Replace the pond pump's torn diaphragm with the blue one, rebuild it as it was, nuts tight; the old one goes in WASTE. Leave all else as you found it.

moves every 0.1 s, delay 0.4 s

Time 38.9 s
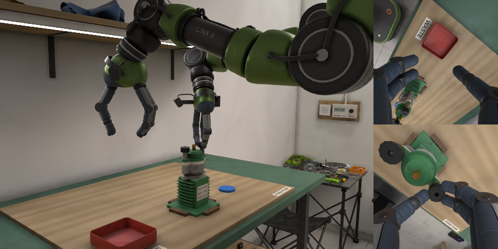C507 R513543486497600506462493592015t500483644i512516646m488514646e583463462 L470524422500600500402500519050t500534646i512467647m488467647e552492367

R502498500501421499500
R502498500501421499500
R502498500501421499500
R501498499502421498500
R501498499504421497500
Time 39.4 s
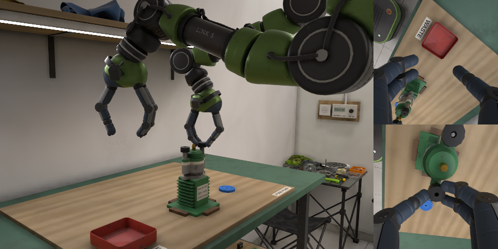C507 R513543487492600500402493516015t500483644i512516646m488514646e575454459 L469525422500600500402500519050t500534646i512467647m488467647e552492367

R501498499505421497500
R501498499506421497500
R501498499506421499500
R501498499505421500500
R501498499503421501500
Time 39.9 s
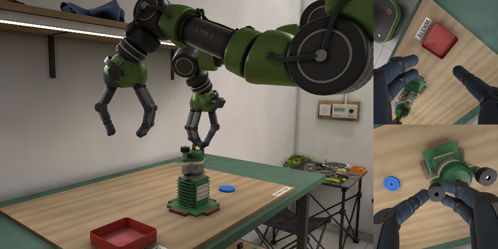C507 R513542487497600495435494424015t500483644i512516646m488514646e585469450 L469525422500600500402500519050t500534646i512467647m488467647e552492367

R501498499503423501500
R501498499502433502500
R501498500502446502500
R501497500501465502500
R501496500
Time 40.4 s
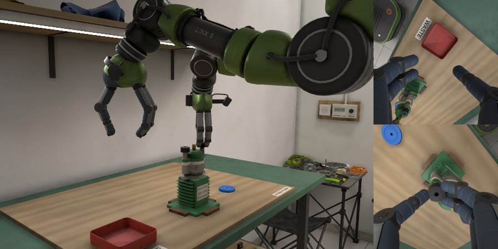C507 R513542487502600498531498405015t500483645i512516646m488514646e600482445 L469525422500600500402500519050t500534646i512467647m488467647e552492367

R501496500
R501497500500497501500
hold
hold
hold
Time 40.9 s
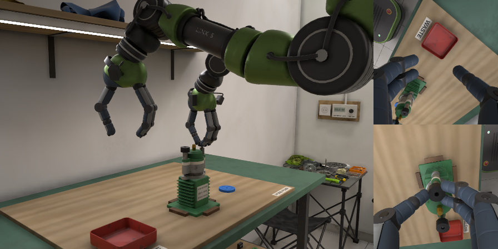C507 R513542487501600500572499430015t500483644i512516646m488514646e607486445 L469524422500600500402500519050t500534646i512467647m488467647e552492367

R501488500 L507501510500503500500t500496500i500504500m500504500
R503477500t500511496i500493498m500492498 L514503521500506500500t500495500i500505500m500505500
R512470499500501500500t500510496i500494498m500493498 L524505538500510500500t500495500i500505500m500505500
R524473498500503500500t500509497 L532507551500513500500t500498500i500501500m500501500
R539490498500504500500 L538508562500516501500t500495499i500504499m500504499
R550509497500505500500t500508497 L542509567500518500500t500498499i500502499m500502499
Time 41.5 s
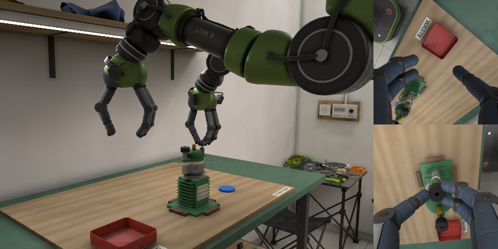C507 R513540487500600500573500431015t500483644i512516646m488514646e607486445 L470525423501600500402500520047t500532646i512469647m488469647e552492367

R552532498500506500500i500494498 L544509568500518500500t500494499i500505499m500505499
R549549497500506500500m500493498 L543509569501519500500t500499500i500501500m500501500
R535563498 L542510567501518500500t500496499i500503500m500503500
R522572498t500507497 L539510564501517500500t500502501i500499501m500499501
R510576499 L533508553501514500500
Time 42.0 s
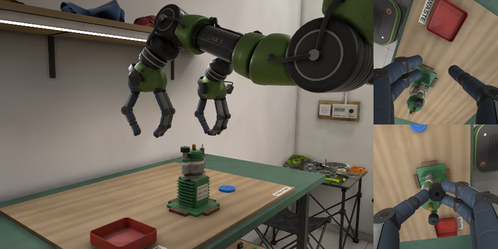C507 R523535486500600500570500428015t500483644i512517646m488515647e618491442 L482528444500600499407500538036t500527645i512474646m488474646e554490374

R505578499 L526506541501511500500t500503501
R502575499 L517503525501507500500
R502569498
R502555498
R501540498
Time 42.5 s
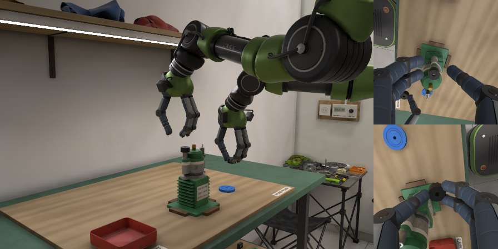C507 R534560486500600500566500425015t500483644i512517646m488515647e625494440 L497532468500600500418500557034t500526646i512475647m488475647e555487384

R501524498
hold
hold
hold
hold
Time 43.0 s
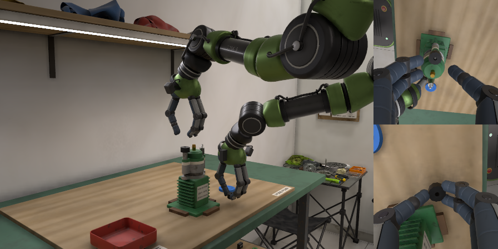C507 R534583486500600500566500425015t500483644i512517646m488515647e619491443 L500532472500600500421500561035t500527646i512474647m488474647e555486386

hold
hold
hold
L500500499
hold
R500500499
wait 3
Rt500505499i500496499m500495498 L500507500
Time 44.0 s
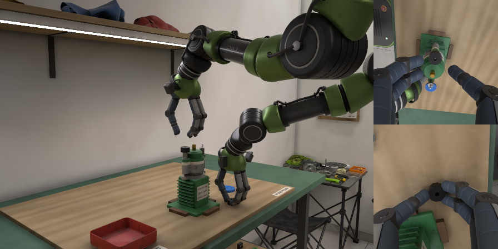C507 R534585485500600500566500425015t500483644i512517646m488515647e618491443 L500532472500600500421500561035t500527646i512474647m488474647e555486386

R501498500t500502500i500499500m500498500 L500514500
R501489499t500499500i500501500m500501500 L501522500
R501478499t500498499i500502500m500502500 L501525500
R501470499t500497500i500503500m500503500 L501523499
R501468499t500496500i500504500m500505500 L501518499
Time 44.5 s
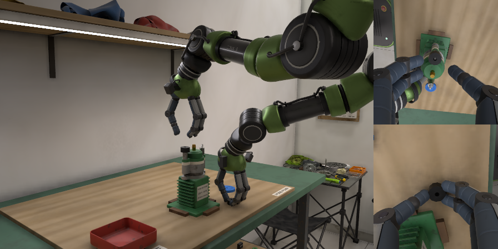C507 R534585485500600500567500425016t500483644i512516646m488514647e618491443 L500533472500600500421500561035t500527646i512474647m488474647e555486386

R501476499t500494501i500506500m500509500 L501511499
R501486499 L501506499
hold
R500497500
hold
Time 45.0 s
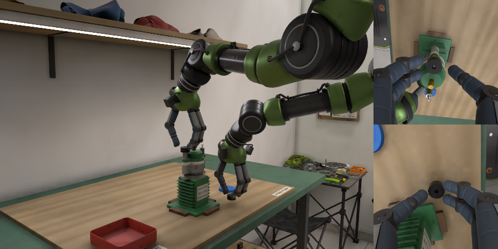C507 R534577485500600500566500425024t500478645i512521646m488519647e622493441 L500542473500600500421500561035t500527646i512474647m488474647e555486386

hold
Lt500496500i500505500m500505500
Rt500499500 Lt500488500i500512500m500512500
Lt500488500i500512500m500512500
L501499500499499500500t500494498i500505498m500505498
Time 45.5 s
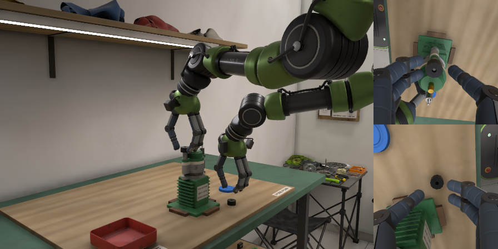C507 R534575485500600500566500425033t500475645i512525646m488525647e623493441 L500543473500600500421500561035t500527646i512474647m488474647e555486385

Lt500481490i500515493m500516493
Lt500466479i500527486m500528486
L501498500500499500500t500460472i500533482m500534481
L501498499501497500500t500461472m500535480
L501497499501488501500i500533482m500536480
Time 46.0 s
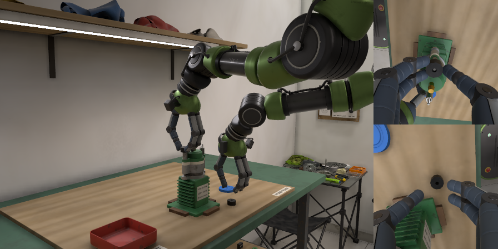C507 R534575485500600500566500425034t500474645i512525646m488525647e623493441 L500543473500600500420500560017t500517645i512484646m488483646e555486386

L502497499500478501500
L502497499500469501500
L501497499500463501500t500465477i500529485m500533483
L501497499500460501500t500462473i500531482m500535480
L501497499500458501500
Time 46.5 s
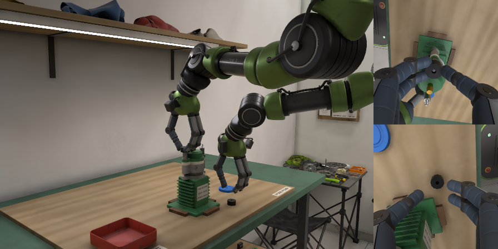C507 R534575485500600500566500425034t500474645i512525646m488525647e623493441 L500543472500600500415501552013t500515643i512486645m488483646e555486387

L501497500500458501500
L501497500500459501500
L501497500500470501500
L501497500500481501500
hold
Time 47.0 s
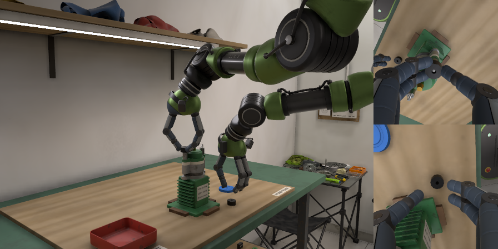C507 R534575485500600500566500425034t500474645i512525646m488525647e623493441 L500543472501600499400501505012t500515643i512487645m488484646e555482393

hold
hold
hold
L501497500501489500500
L501498500501476499500
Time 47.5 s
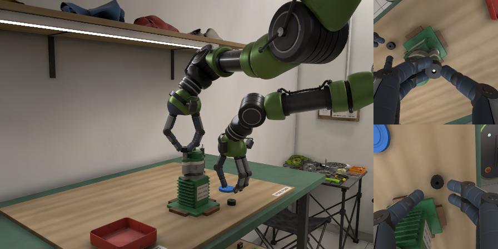C507 R534575485500600500566500425034t500474645i512525646m488525647e623493441 L500543472500600499402500478012t500515643i512487645m488484646e553479398

L501498500501457498500
L501498500502442497500t500462474m500536479
L501498499503431497500
L501498499503425498500
L502498499502423498500
